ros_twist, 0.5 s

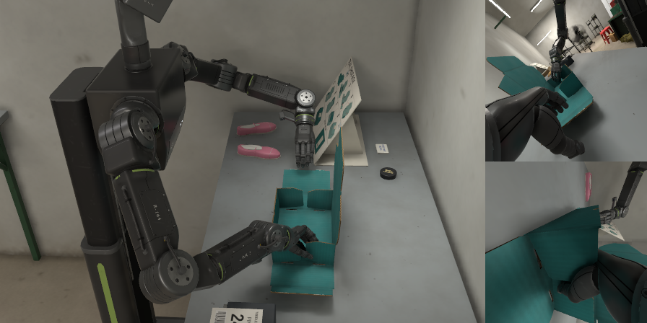R 467 -97 27, 67 -1 -75, 1 100 0, 0, tips 12 32 104, 18 43 106, 4 42 103, -10 41 100, -23 39 92. L 440 301 68, 0 -28 -96, 0 96 -28, 60, tips 12 -3 104, 18 -75 105, 4 -76 105, -10 -76 102, -22 -74 92. Base. Camera 435 -1170 990, -10 84 -53, 99 10 -5

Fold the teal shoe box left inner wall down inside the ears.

right_twist: {linear: {x: 0.000, y: 0.001, z: 0.000}, angular: {x: 0.00, y: 0.00, z: 0.00}}
right_gripper: {position: 0.000}
right_thumb: {thumb_x: 0.000, thumb_y: 0.000, thumb_z: 0.000}
right_index: {index_x: 0.000, index_y: 0.000, index_z: 0.000}
right_middle: {middle_x: 0.000, middle_y: 0.000, middle_z: 0.000}
right_ring: {ring_x: 0.000, ring_y: 0.000, ring_z: 0.000}
right_little: {little_x: 0.000, little_y: 0.000, little_z: 0.000}
left_twist: {linear: {x: -0.003, y: 0.016, z: -0.007}, angular: {x: -0.02, y: -0.01, z: 0.00}}
left_gripper: {position: 0.060}
left_thumb: {thumb_x: 0.000, thumb_y: 0.000, thumb_z: 0.000}
left_index: {index_x: 0.000, index_y: 0.000, index_z: 0.000}
left_middle: {middle_x: 0.000, middle_y: 0.000, middle_z: 0.000}
left_ring: {ring_x: 0.000, ring_y: 0.000, ring_z: 0.000}
left_little: {little_x: 0.000, little_y: 0.000, little_z: 0.000}
cmd_vel: {linear: {x: 0.000, y: 0.000}, angular: {z: 0.000}}
